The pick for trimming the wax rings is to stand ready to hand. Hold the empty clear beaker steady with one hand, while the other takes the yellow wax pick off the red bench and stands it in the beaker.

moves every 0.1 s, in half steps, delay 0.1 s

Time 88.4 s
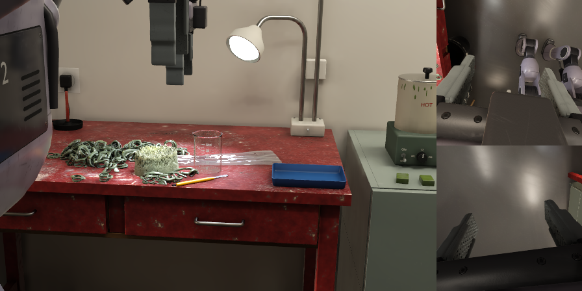C516 R487533455500600500510500600094e472494386 L486552525500600500491500400094e431489572

hold
L501500502
L504500505499498498500
L507502515501492496500
L512502525503488495500e487502504
L516504537502484493500e482502504
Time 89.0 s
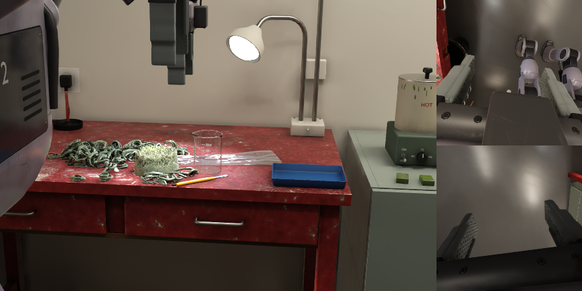C516 R487533455499600500510500600094e472494386 L487552527502600500493500400094e431490572

L521506546501480491500e478508509
L522508556503476489500e475514512
L522508564504472486500e471516513
L520510571504470486500e469518514
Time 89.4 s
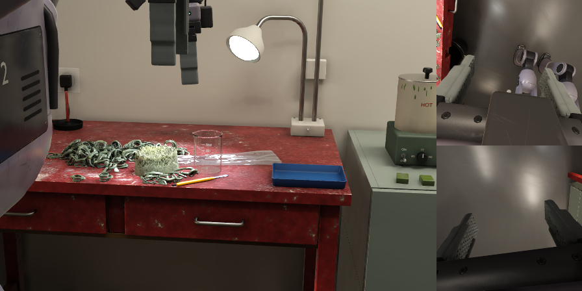C516 R487533455499600500510500600094e472494386 L491554538509600503510502401094e425493575

L519516580504468486500e467520515
L515522588504466486500e467524515
L512526591504466486500e467528517
L507530590504466486500e469532516
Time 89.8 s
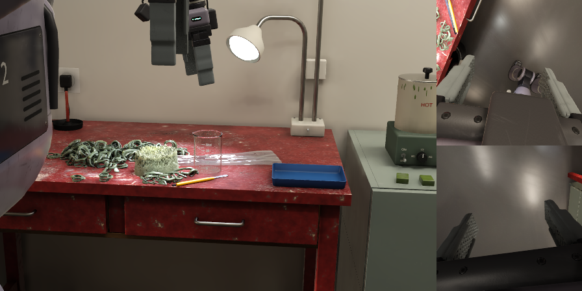C516 R487532455499600500510500600094e472494386 L495557552517598507530502405094e419496577

L502534587505466488500e471536515
L499540584505468490500e475538514
L496546581503470491500e477538514
L494548575504474492500e479538513
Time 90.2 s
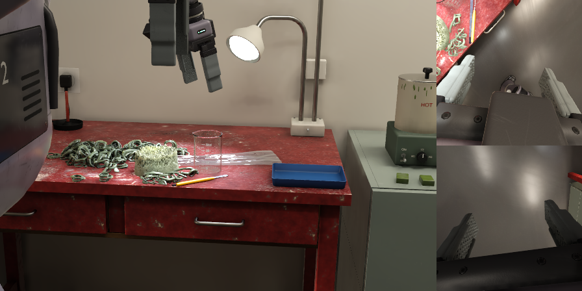C516 R487533455499600500510500600094e472494386 L496564570523596514552501415094e413504581

L493550565504476492500e485538511
L493552557505478494500e487538511
L491550551505480494500e490538509
L492548542505484496500e494534508
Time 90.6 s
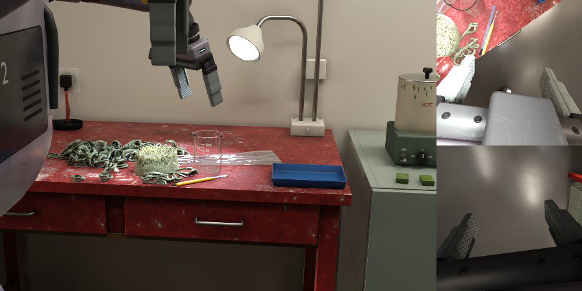C516 R487533455499600500510500600094e472494386 L494576586525594521567499426094e409514584

L492544536503486497500e494530506
L494540529504490499500e497526505
L495534523504492499500e499522504
L497528516504494499500e501520504
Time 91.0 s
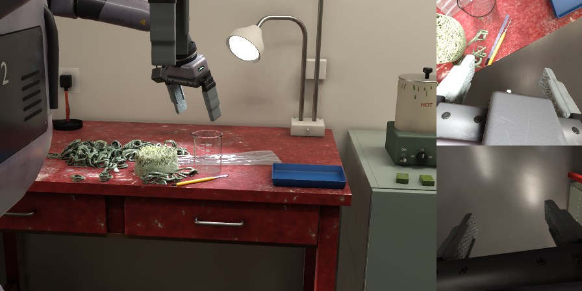C516 R487533455499600500510500600094e472494386 L493584592525593526573499432094e408519584

L498522513502496499500e499512503
L499516509e503508501
L499508504500498500500e498502501
Le498504501
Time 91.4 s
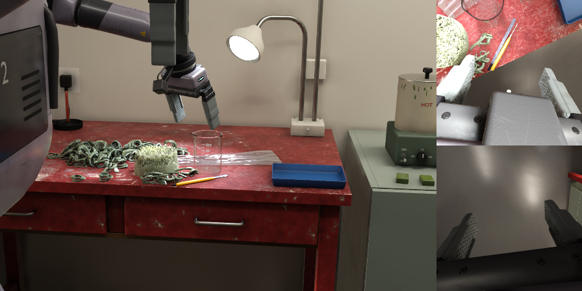C516 R487533455499600500510500600094e472494386 L493589595524593528575500434094e408522585

hold
hold
L500502521
L504502545
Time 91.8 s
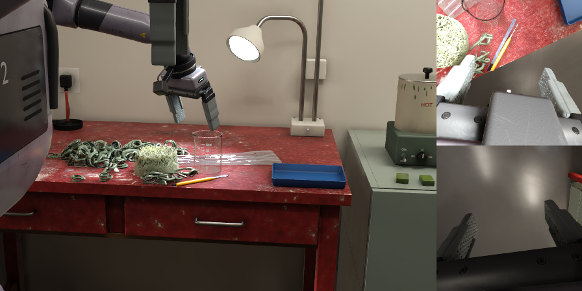C516 R487533455499600500510500600094e472494386 L493589595524593528576500435094e408522585

L505506570
L506506584
L506506591501500497500
L506506584
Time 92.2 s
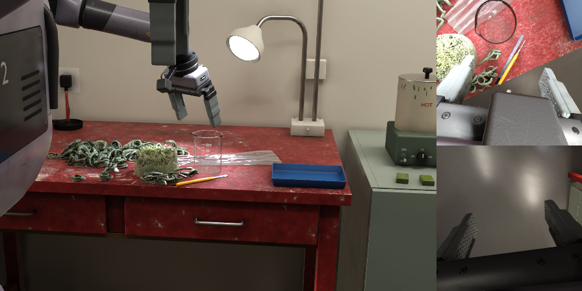C516 R487533455500600500510500600094e472494386 L494591611524593528576500435094e411523586

L505506570
L504502547
L502500525
hold
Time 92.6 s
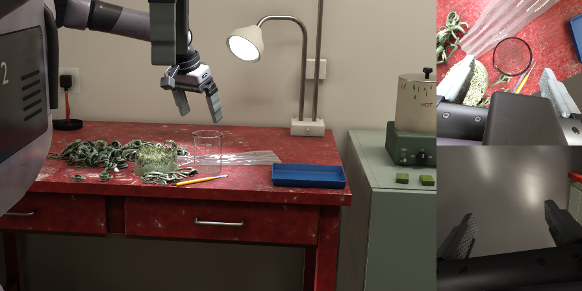C516 R487533455500600500510500600094e472494386 L495592623524593528576500435094e413524586

hold
hold
L509526495
L518554490
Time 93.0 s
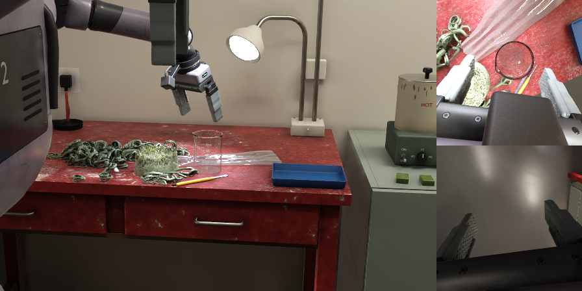C516 R487533455500600500510500600094e472494386 L495592624525593528576500435094e414524586

L523574499
L521578512
L516568518
L513550515
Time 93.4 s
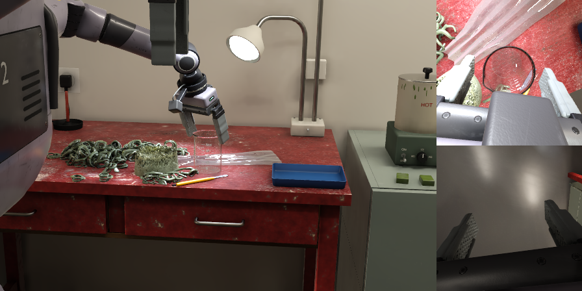C516 R487533455500600500510500600094e472494386 L499608624524593528576500435094e421528587

L507526508
L501508504
hold
hold
hold
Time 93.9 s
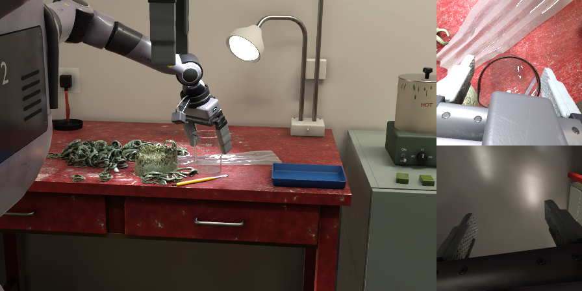C516 R487533455500600500510500600094e472494386 L500612626525593528576500435094e425531587

R504510505506506505500 L500500500500500500460
R506520511511510509500 L500500500500500500460
R511532515517516515500 L502500499500500500460
R512536519522520518500
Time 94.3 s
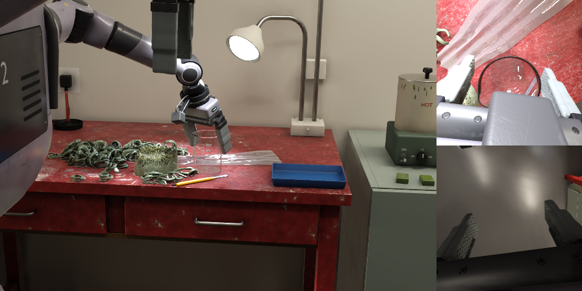C516 R488536457494600508516494598094e474498385 L501612626525593528576500435076e425531587

R515540520525522519500 L500500500500500500460
R515540520525522519500 L500500500500500500490
R515540520525522519500 L500500500500500500490
R515538520525522519500 L500496500500500500490
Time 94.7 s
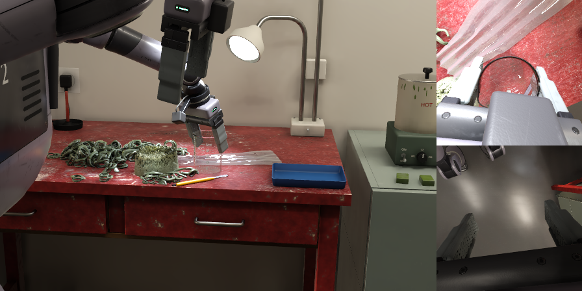C516 R491544461483595525532482593094e477505381 L501612626525593528576500435071e425531587

R515538520522522518500 L500474500
R515538520522522518500 L499448498
R515538520525522519500 L502422487
R515536520525522519500 L503412470500502500500e471490501
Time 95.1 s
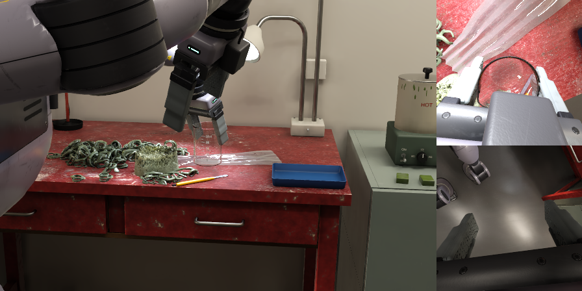C516 R494552465476587544550472582094e480516376 L501605625525593528576500435071e423529587

R517536522525522519500 L510430438500506500500
R517536522525522519500 L516462411500510500500
R519536519524522517500 L518484398499512503500
R519536519524522517500 L518490391499512503500
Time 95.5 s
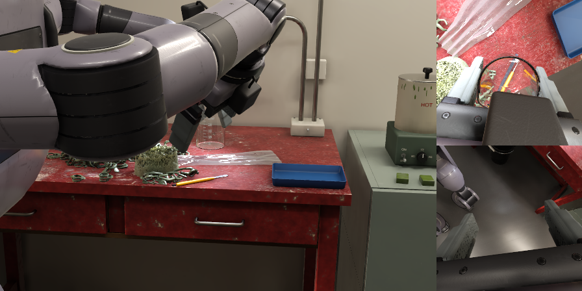C516 R498560470473573562566467567094e481528372 L503592611526592528572500431071e418527587

R519536519523522520500 L516490392498510501500
R519536519523522520500 L518492390500510500500
R521536519525522519500e493552490 L519490389500512500500
R519534519524522517500e488556489 L518490391498512501500
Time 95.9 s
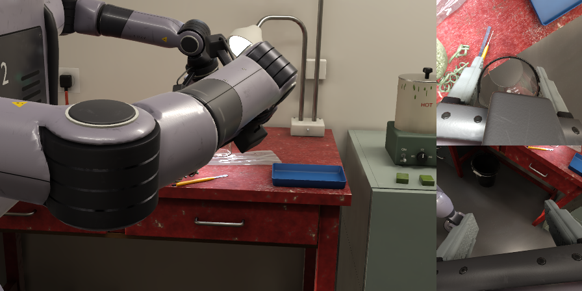C516 R501567474475557578581468550094e480540369 L507590588528593526567500426071e419527587

R521536519524522517500e486564494 L518490391498512501500
R521534519525522519500e485562498 L519492393501512502500
R522536518525522519500e482564502 L518492390501512502500
R522534518525522519500 L518490391500512500500
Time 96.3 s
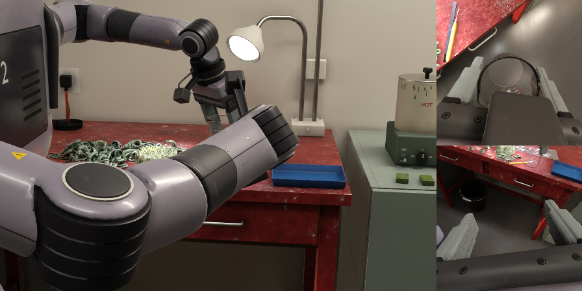C516 R506575478481539590591473530094e477553368 L510588565530593523560501420071e428531587

R521534519525522519500 L518490391498512501500
R520536517523522520500 L518490391498512501500
R522534516522522518500 L518490391500510500500e583526472
R522534516524522517500 L518490391500510500500
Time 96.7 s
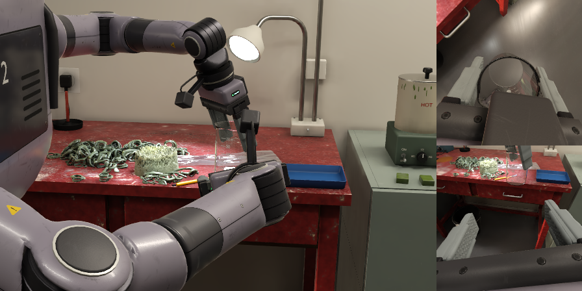C516 R510582482492521598598483511094e472567370 L514586542532593520553500415071e443538584

R522534516525522519500 L518490391500512500500
R521534514522520518500 L517492394501512502500
R516526512517516514500 L517490394501512502500
R513518507512512511500 L517490400500510500500
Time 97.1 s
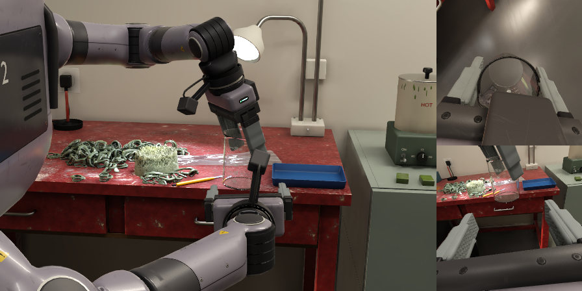C516 R515589485506504600600496495094e465580375 L518583519533593518546500411071e462543574

R507510502506508506500 L513492421499508498500
L509494443497506499500
L505496469498504501500
hold
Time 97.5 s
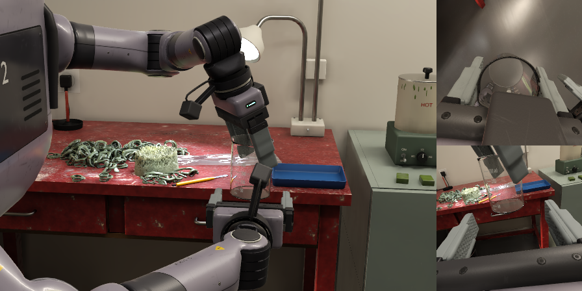C516 R516591486510500599599500490094e462584378 L520582504534593515542500409071e474545563

hold
hold
R502500527
R507500555 L500500500
R509498581
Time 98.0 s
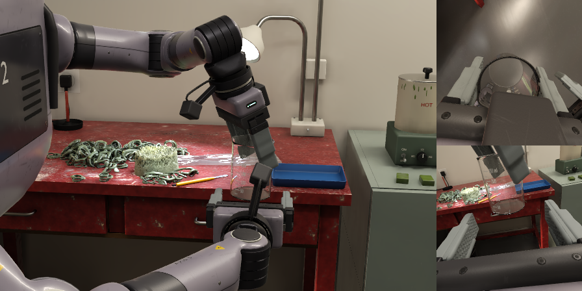C516 R516591487510500599599500490094e462584379 L520582504534593515541500409071e475545562

R511500587
R506500573
R504500553
R505500528
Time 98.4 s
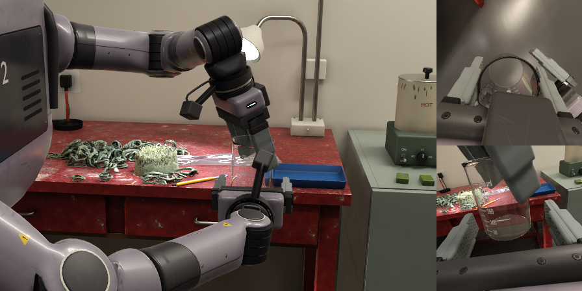C516 R518591504510500600600500490094e465581396 L520582504534593515541500409071e475545562

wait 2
R500500500500500500460
R500500500500500500460
R500500500500500500460
hold
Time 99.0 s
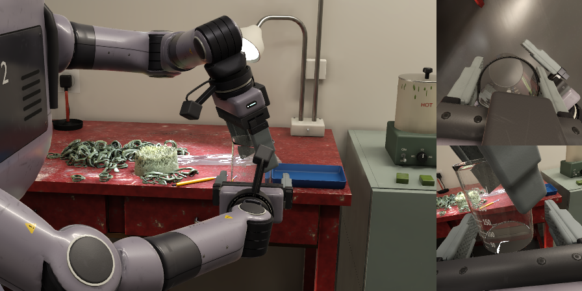C516 R518591508510500600600500490094e465580400 L520582504534593515541500409071e475545562

hold
R500500500500500500460
R504500499500502500490
R504500499500502500490
R504500499500502500490
hold
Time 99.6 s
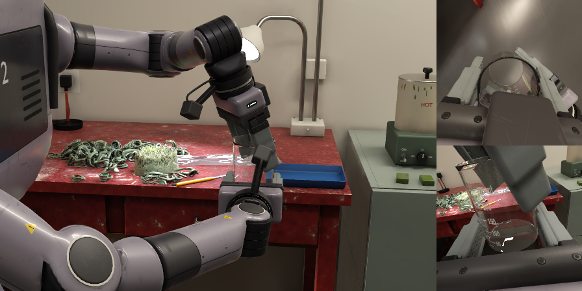C516 R518591508509500600600500491068e465580400 L521582503535593515541499409071e475545562

hold
hold
hold
hold
L496502501501500502519
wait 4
L500500500
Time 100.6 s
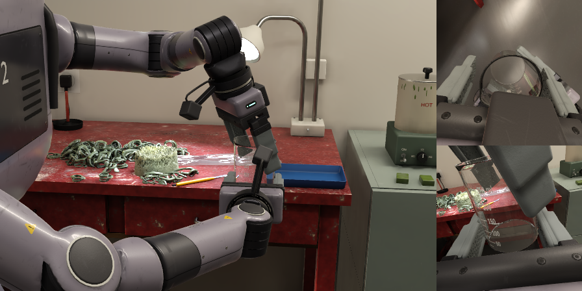C516 R518591508510500599599500490068e465580400 L520582504534593515541500409090e475545562

L497486499
L492462496e506468500
L487434493e510440497
Re499498503 L482410491e508418498
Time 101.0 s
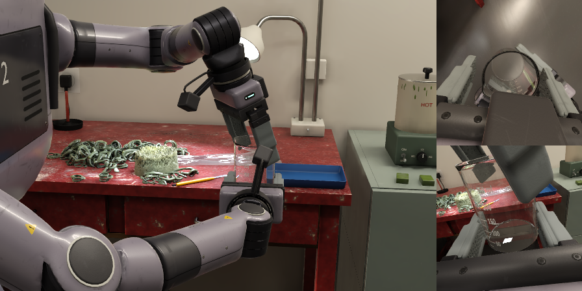C516 R518591508510500599599500490068e465580400 L519577503534593515541500409090e476543562

L476420512502500499460e489418512
L469454549508498498460e463446537
L465492582511496496460e442480554
L467520594513494496500
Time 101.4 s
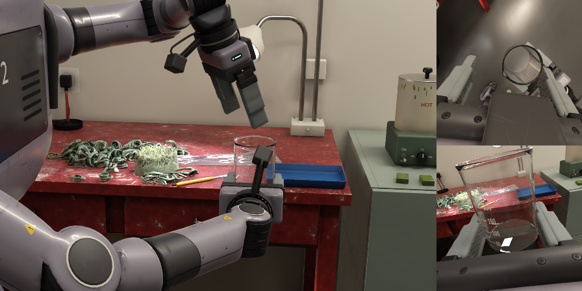C516 R518591508510500599599500490068e464580400 L514563509536591519542503409090e473528565

L468536598513494496500
L468542598513496496475
L468548598511496494500
L471554593509496495500
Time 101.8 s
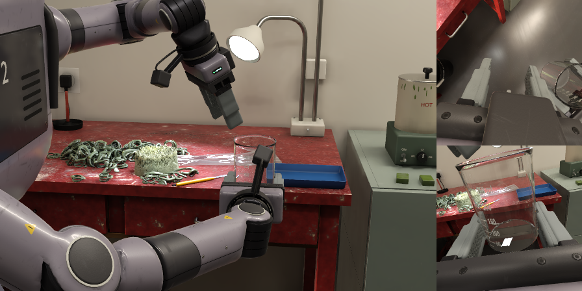C516 R518591508510500599599500490068e464580400 L507571530538588529545509411050e456531578

L471558587510498497500
L472562584508498498500
L472564584506498498500
L472566584506498498500
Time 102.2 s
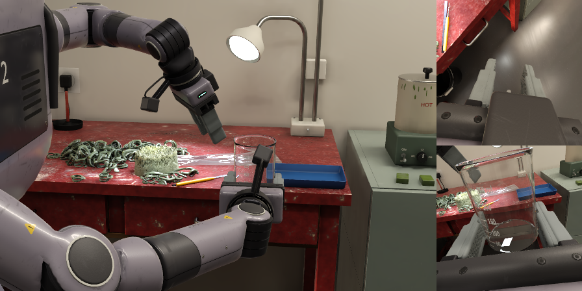C516 R518591508510500599599500490068e464580400 L501584549539585534547513413038e435533586

L472564584508498498500
L472564584508498498500
L470564585505498496500
L471562587505496496500
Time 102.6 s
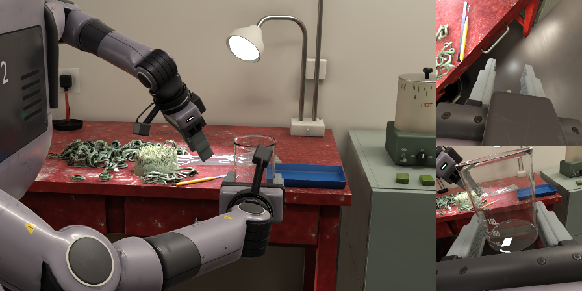C516 R518591508510500599599500490068e464580400 L496598566540583538548517414038e419531587

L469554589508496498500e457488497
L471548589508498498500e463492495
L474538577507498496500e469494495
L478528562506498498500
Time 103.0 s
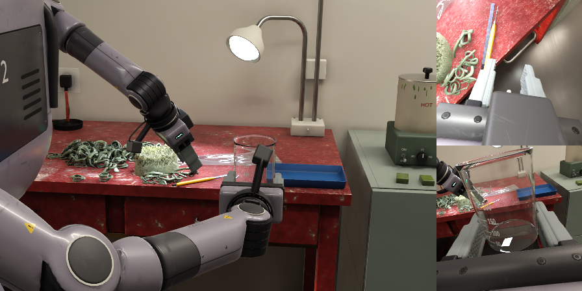C516 R518591508510500599599500490068e464580400 L489609585541580543550520415038e410528586

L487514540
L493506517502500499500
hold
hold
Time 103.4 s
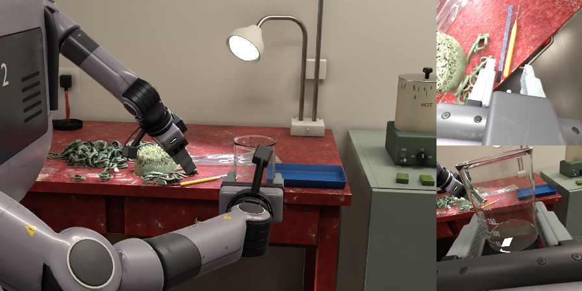C516 R518591508510500599599500490068e465581400 L487612592542579545550521416038e407528585

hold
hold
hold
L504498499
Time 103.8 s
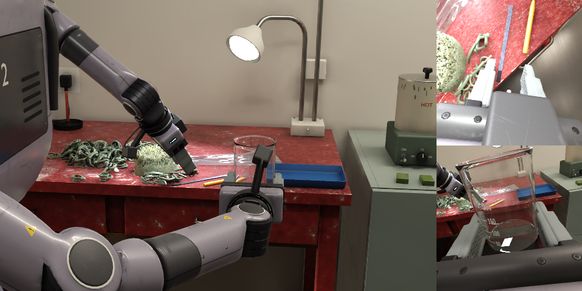C516 R518591508510500599599500490068e465581400 L487612591542579545550521416038e407528585

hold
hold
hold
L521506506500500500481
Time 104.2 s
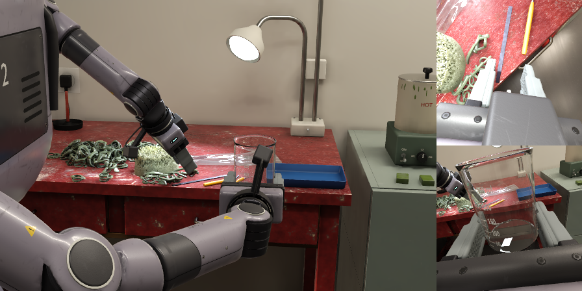C516 R518591508510500599599500490068e465581400 L487612591542579545550521416038e407528585

L542512514
L556514518
L557514520
L559514519
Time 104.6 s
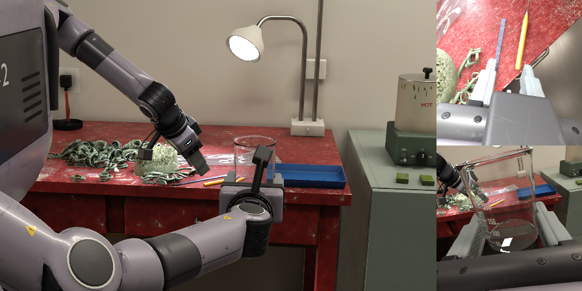C516 R518591508510500599599500490068e465581400 L496614594541579545550521416021e414530587

L555518520
L538526513
L519534507
L505532503
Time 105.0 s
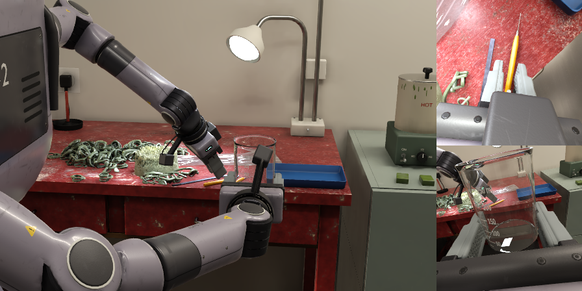C516 R518591508510500599599500490068e465581400 L506619597541579545550521416019e424533587

L501526502
L500512500
R500500500
hold
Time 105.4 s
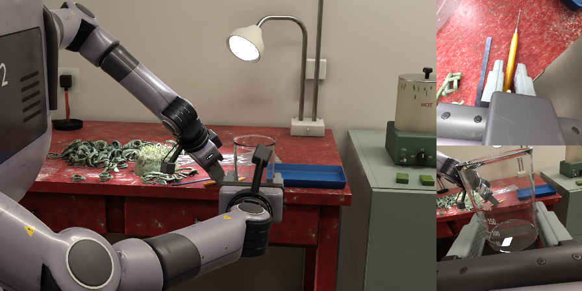C516 R518591508510500599599500490068e465581400 L506623598542579545550521416019e427535587

hold
hold
L500504500498500501481
hold
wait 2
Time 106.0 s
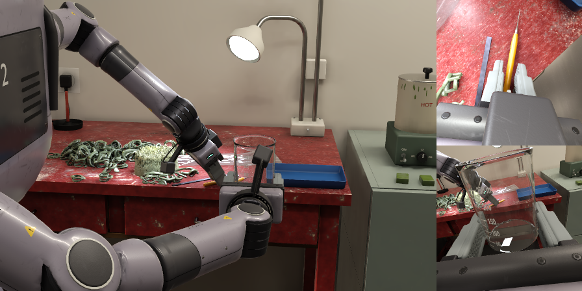C516 R518591508510500599599500490068e465581400 L506623598542579544550520416008e427535587

L500502500
hold
L500498500
L499476498
L501448496498498501500
L504430478491492505500
